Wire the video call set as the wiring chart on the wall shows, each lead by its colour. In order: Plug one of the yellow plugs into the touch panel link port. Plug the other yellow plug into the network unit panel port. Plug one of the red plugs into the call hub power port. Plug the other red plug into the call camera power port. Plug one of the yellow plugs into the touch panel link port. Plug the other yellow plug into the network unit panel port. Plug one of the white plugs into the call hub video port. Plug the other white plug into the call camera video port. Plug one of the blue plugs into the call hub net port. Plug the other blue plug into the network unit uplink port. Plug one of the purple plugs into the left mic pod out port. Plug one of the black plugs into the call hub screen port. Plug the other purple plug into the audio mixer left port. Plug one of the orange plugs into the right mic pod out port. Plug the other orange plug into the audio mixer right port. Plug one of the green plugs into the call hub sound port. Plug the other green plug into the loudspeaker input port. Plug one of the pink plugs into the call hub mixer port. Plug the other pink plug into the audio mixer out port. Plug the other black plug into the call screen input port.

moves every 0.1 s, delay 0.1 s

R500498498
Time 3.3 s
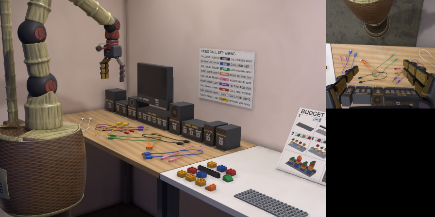C511 R436565765499600499432500573132e379450691

B501503500
B504510500
R499499500 B507520500
B511530500
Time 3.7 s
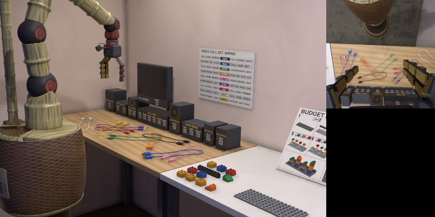C511 R435565767499600500432500573132e378450693

B514540500
B517548500
B519554500
B520558500
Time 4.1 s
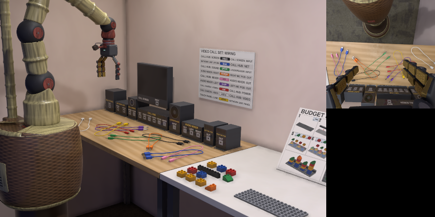C511 R427565786499600499432500573132e372450709

B521561500
B522562500
B522562500
B521560500
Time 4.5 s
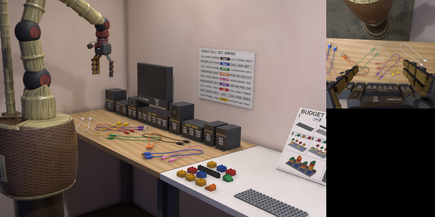C511 R416565812499600499432500573132e360450734

B520555500
B518549500
B515542500
B512534500
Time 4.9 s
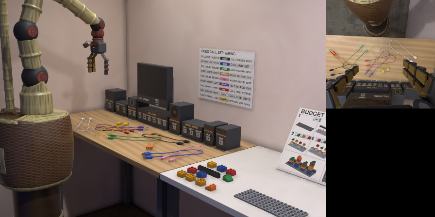C511 R406565834499600499432500573132e350450758

B508525500
B505514500
hold
hold
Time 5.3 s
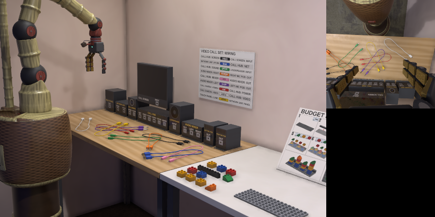C511 R402565843500600499432501573132e345450769

hold
hold
hold
hold
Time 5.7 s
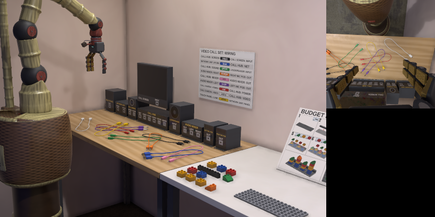C511 R402565843499600499432500573132e345450769

hold
hold
R504513503501498499487
R509529509502496498466
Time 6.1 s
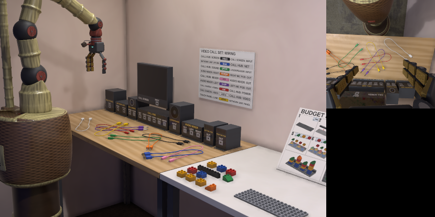C511 R403565843500600499431500573132e345450769

R513543515502495498500
R517551518503494497460
R517557518504493497460
R517557518504493497460
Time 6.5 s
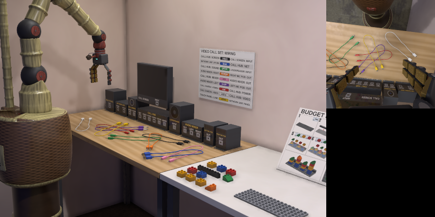C511 R409586851502600502426500567128e354453780

R518557519504493496460
R518558519505493496460
R519558520505492496460
R520556520505492496460
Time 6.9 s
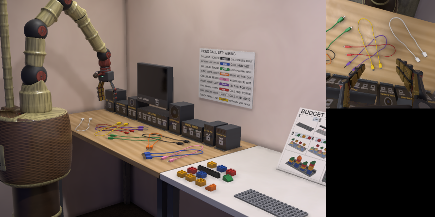C511 R416611860506600507419500559095e367463797

R520551521506492497460
R519544519506492497460
R515533514504494497462
R510521510503496498500
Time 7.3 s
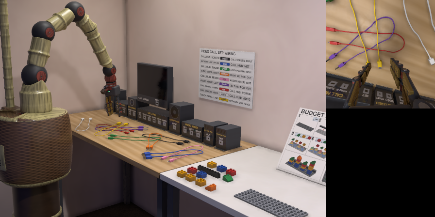C511 R425633869508599514413500549058e380478811

R505510505
R502503500
R500500498501500499500
hold
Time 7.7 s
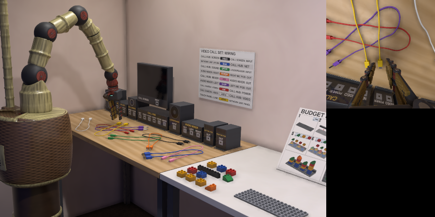C511 R427638871508598517412500547033e383483814

hold
hold
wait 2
R500497498
hold
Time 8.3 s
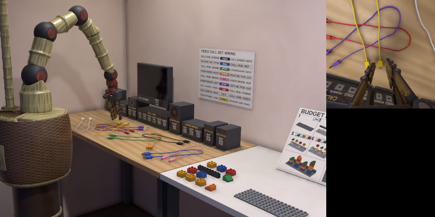C511 R427638871509598517412500547033e383483814

R500497498
hold
hold
R500510500500500500494
R501520501
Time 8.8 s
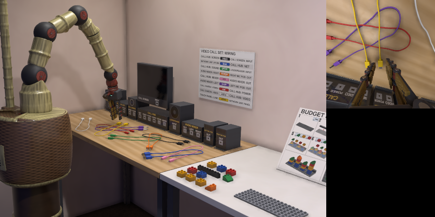C511 R427637871509598517412500547034e383482814

R501522500
R501515500
R499507498
R500501498501500500470
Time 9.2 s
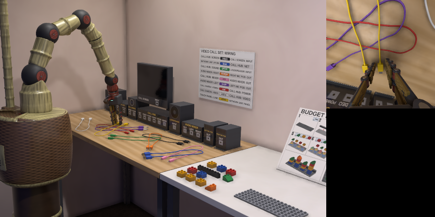C511 R427646872508598517412500547029e386488818

hold
hold
R501501498
hold
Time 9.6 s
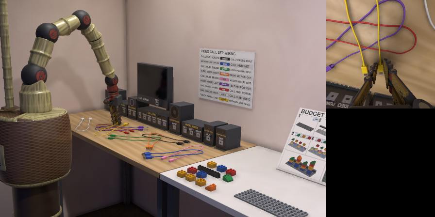C511 R427646872508598517412499547019e387489818

hold
R501498498
R501485497
R500468495500500499500
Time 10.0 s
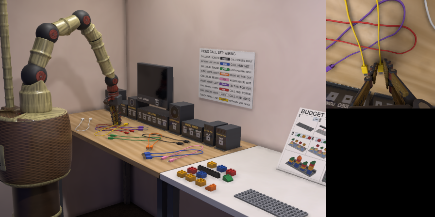C511 R427646872508598517412499547018e386487817

R497452485500501500500
R495447473500502500500
R496446464500504500500
R496446458499504501500
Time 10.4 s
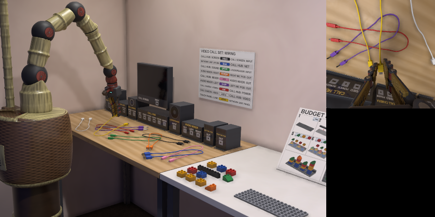C511 R426629866510598518412500548018e379476807

R496446457499504501500
R496446460499504501500
R500443470498505501500
R505441483498505501500
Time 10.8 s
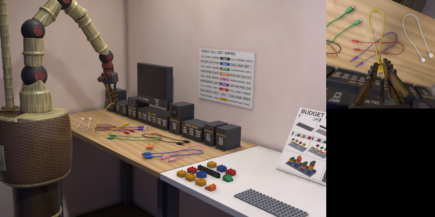C511 R425606849510598518415499553018e366461787

R510448501499505500500
R514459514499504500500
R513471519499503501500
R511479520500502501500
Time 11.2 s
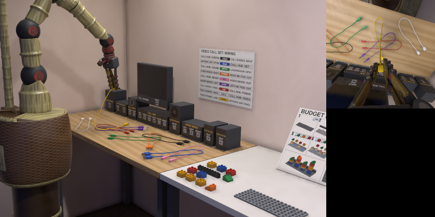C511 R428584847512598516419500559018e359455779

R508481526501503500500
R506481536501504499500
R496492548500504500500
R484506556500504500500
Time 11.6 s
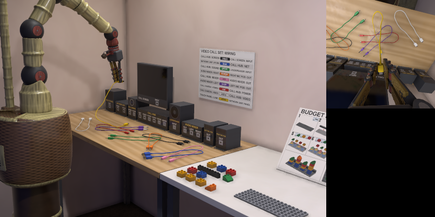C511 R432576860512598515422500563018e361456784

R475519556501504500500
R469527551502503500500
R466530548502503500500
R466530547502503500500
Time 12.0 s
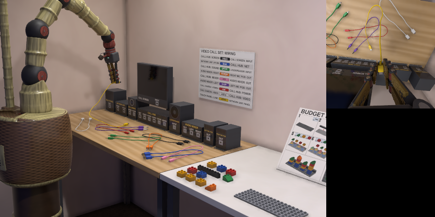C511 R423583884513598513426501567018e364461799

R467530547502503501500
R467531547501503501500
R467531548501503500500
R467531548502503500500
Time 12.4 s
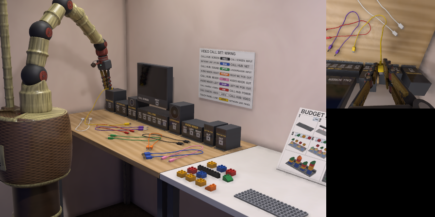C511 R408597905513598512430501571018e363470816

R466531547502503501500
R467530547502503501500
R467530548501503500500
R467531547501503500500
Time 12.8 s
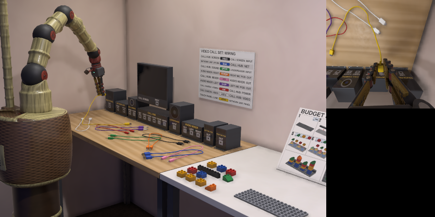C511 R393611927514598512433501575018e360484834

R468532547502503500500
R473532545502503501500
R489535536
R505536526
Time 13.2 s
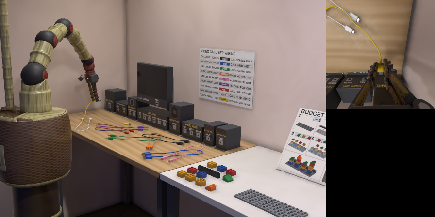C511 R380625948515598511437501578018e354502851

R515528517502500500500
R517516512
R515505509
R512500507
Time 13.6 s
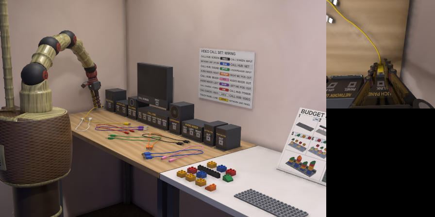C511 R383638958514598511438500578018e357517859

R507498504
hold
R501498499
hold
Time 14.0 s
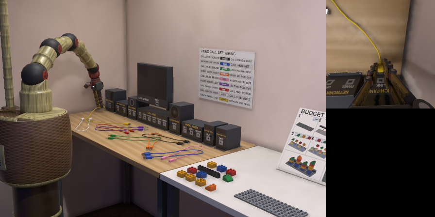C511 R387639960514598512438500578018e358521860

hold
hold
R500498498
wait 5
R500497498
hold
hold
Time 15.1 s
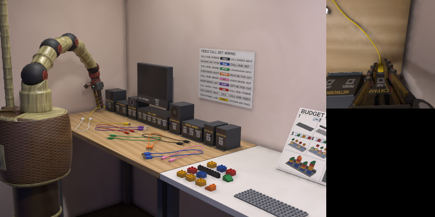C511 R387639960515598512438500578018e359521860

hold
R506498503501500499500
R513498507502500498500
R514498508502501498500
R512497506
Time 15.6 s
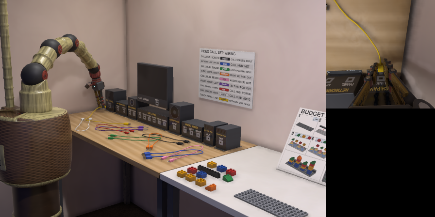C511 R390639962516598513438500578018e360522861

R509497504
R507497503
R504497502
hold
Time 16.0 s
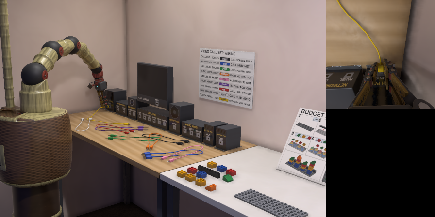C511 R393639965516598513438499578018e361526862

R502498500501500499500
hold
R501497499
hold
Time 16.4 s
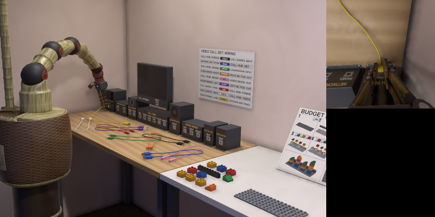C511 R394639966517598514438500578018e362526862

R502497499
R504498501
R506498503
R507498504
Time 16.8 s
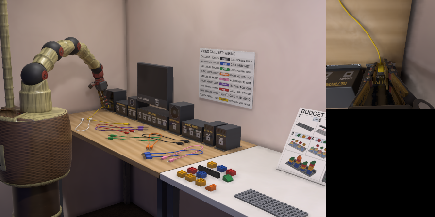C511 R394639966517598514438500578018e362527862

R508498504
hold
R502498500
R499498497
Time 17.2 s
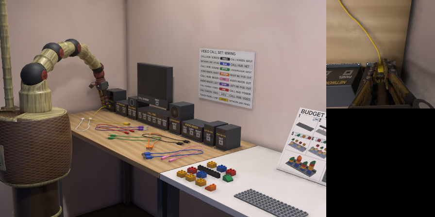C511 R395639967517598513438500578018e362529863

R497498496
hold
hold
R499498497
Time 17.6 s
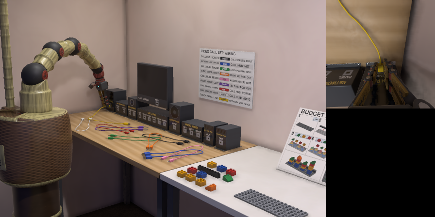C511 R395639967517597514438499578018e362527862

R500498498500500500514
hold
hold
hold
hold
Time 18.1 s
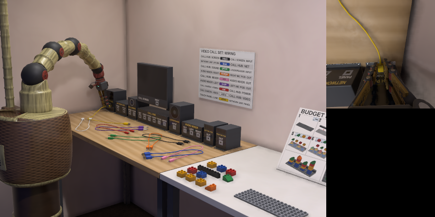C511 R395639967517597514438500578018e362527862

hold
hold
hold
R500497498
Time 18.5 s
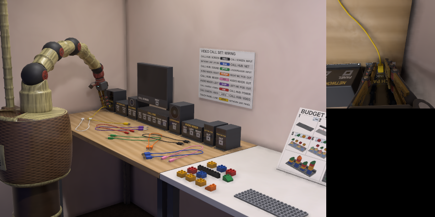C511 R395639967517597514438500578031e362527862

hold
R500495498
R497484495
R494470492
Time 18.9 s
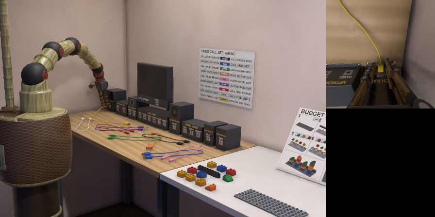C511 R395638966517597514438500578032e362527862

R496457486500503500500
R501453479499506501500
R511460467499511501500
R520472455499515501500
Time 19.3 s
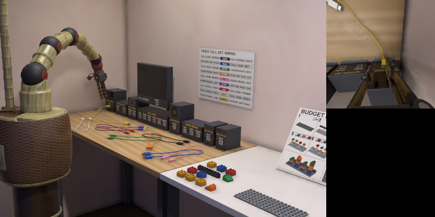C511 R395621960518597513443499582032e361512857

R525486447499518501500
R526494444499520501500
R527499442499521501500
R527499443499520501500
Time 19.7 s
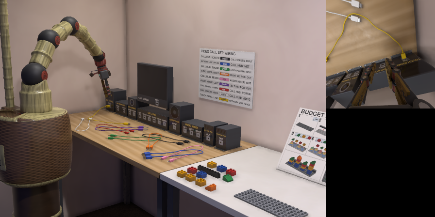C511 R406616937520598508467499595032e364497845

R526499442498520501500
R526498442498520500500
R527498442499521500500
R527498443499521501500
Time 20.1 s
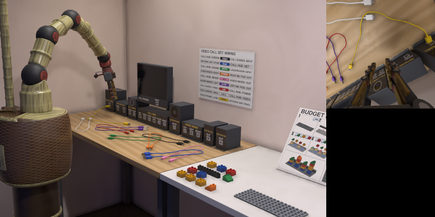C511 R417616913520598501497499600032e369488834

R527499443499520501500
R526502444499520500503
R525512446499519500503
R523523451499517501503
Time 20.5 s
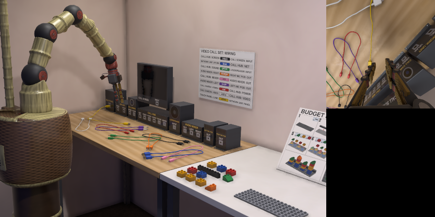C511 R429617889519598495528499596032e375482823

R518533461499513501503
R513536472500510500500
R508530481500507499500
R504519487500504499500
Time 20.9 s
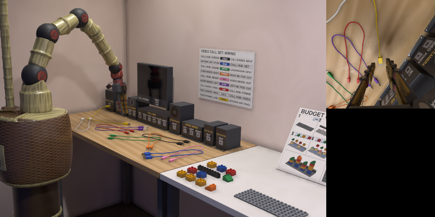C511 R437632874516598492545500589035e382486821

R502509494
R500503497
hold
hold
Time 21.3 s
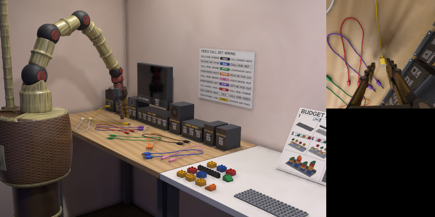C511 R438636872517598491547500588035e385489822

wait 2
R500506501500496500494
R500514504500493500492
R500518504499493500500
R500516503500495500500
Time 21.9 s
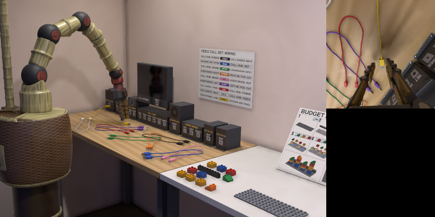C511 R438639873517598492542500591035e386491823

R499514500
R499509499501500499471
R500504498
hold
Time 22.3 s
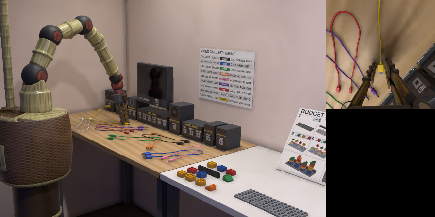C511 R438646874518598492539500592024e387496826

hold
hold
hold
R500497498
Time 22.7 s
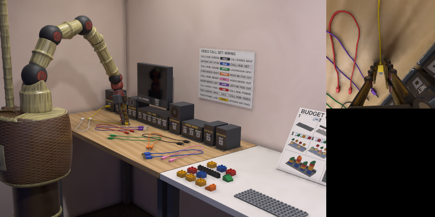C511 R438646874518598493539500592018e387496826

R499484499
R499466501500499500500
R495449508500495500500
R491442515499491501500
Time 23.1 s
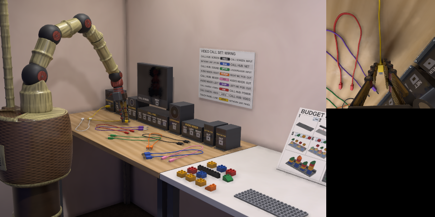C511 R438640874518598493538500592018e385491824

R488439522499489501500
R487438526499487501500
R484438528500485500500
R480440528500485500500
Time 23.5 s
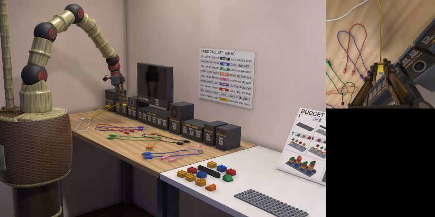C511 R433614883519598495522500597018e376479818

R471447530500484501500
R461456533500484501500
R451469534500484500500
R445481534500484500500
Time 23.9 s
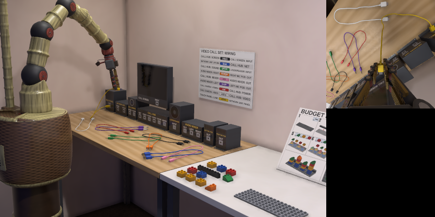C511 R420592897519598500499500600018e366471815

R442494533500484501500
R444505533500483501500
R456523534500482501500
R472539534501481501500
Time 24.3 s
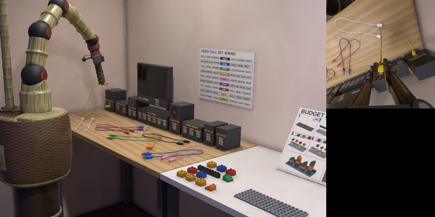C511 R396589911519598504474501597018e356471820

R494553530501482501500
R512558525501483501500
R521560521501485501500
R523558519502487500500
